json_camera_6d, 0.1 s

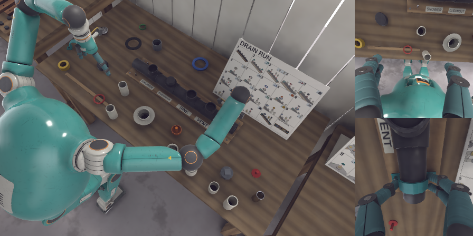R 233 22 1161, -1 45 89, 62 -70 36, 57, tips 0 -38 145, 12 36 146, -12 36 146. L -335 -223 1033, 0 45 89, 78 56 -28, 126, tips 0 75 145, 12 -74 147, -12 -74 147. Base. Camera 1101, 1 -45 -89
{"right": {"position": [0.233, 0.022, 1.161], "rotation": [-0.784, -0.559, 0.271, 0.621, -0.695, 0.362], "gripper": 0.057, "thumb": [0.000, -0.038, 0.145], "index": [0.012, 0.036, 0.146], "middle": [-0.012, 0.036, 0.146]}, "left": {"position": [-0.335, -0.223, 1.033], "rotation": [0.622, -0.697, 0.357, 0.783, 0.556, -0.278], "gripper": 0.126, "thumb": [0.000, 0.075, 0.145], "index": [0.012, -0.074, 0.147], "middle": [-0.012, -0.074, 0.147]}, "base": [0.000, 0.000, 0.000]}

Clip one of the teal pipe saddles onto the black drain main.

{"right": {"position": [0.234, 0.021, 1.158], "rotation": [-0.783, -0.558, 0.274, 0.622, -0.697, 0.357], "gripper": 0.042, "thumb": [0.000, -0.018, 0.141], "index": [0.012, 0.021, 0.143], "middle": [-0.012, 0.021, 0.143]}, "left": {"position": [-0.335, -0.222, 1.033], "rotation": [0.622, -0.697, 0.357, 0.783, 0.556, -0.278], "gripper": 0.126, "thumb": [0.000, 0.075, 0.145], "index": [0.012, -0.074, 0.147], "middle": [-0.012, -0.074, 0.147]}, "base": [0.000, 0.000, 0.000]}
